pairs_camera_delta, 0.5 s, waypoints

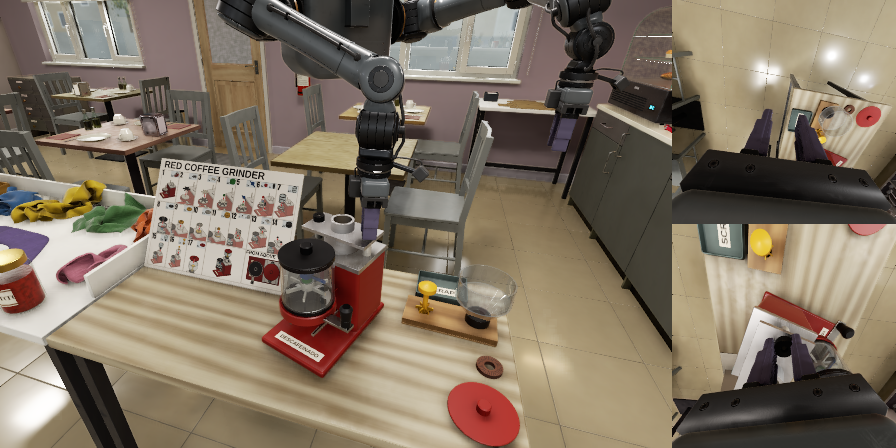R 68 12 733, -3 88 47, 2 47 -88, 23. L 509 -186 818, -1 88 47, -30 45 -84, 34. Base. Camera 1344, 1 -88 -47

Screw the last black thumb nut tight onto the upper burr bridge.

R: position x=+1 y=+0 z=+1 rotation rx=-0.5 ry=+52.5 rz=+27.9 grip=-7 | L: position x=+1 y=+0 z=+0 rotation rx=-0.1 ry=+0.0 rz=-0.1 | base forward=+0 left=+0 turn_left=+0.0
